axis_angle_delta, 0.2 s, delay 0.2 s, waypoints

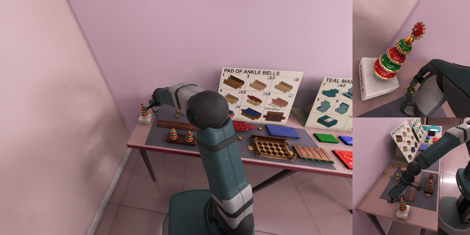R 609 324 25, 0 0 -100, 87 49 0, 9, tips 18 30 106, 18 64 108, 6 44 64. Base. Camera 21 174 579, 70 0 -71, 0 -100 0

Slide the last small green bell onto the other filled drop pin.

position: -3.1 -7.3 5.1; rotation: 0.02 -0.02 -1.00 4.9; gripper: 0.0; thumb: 0.0 0.4 -0.2; index: 0.1 -0.5 -0.2; middle: 0.0 0.1 -0.1
base: 0.0 0.0 0.0
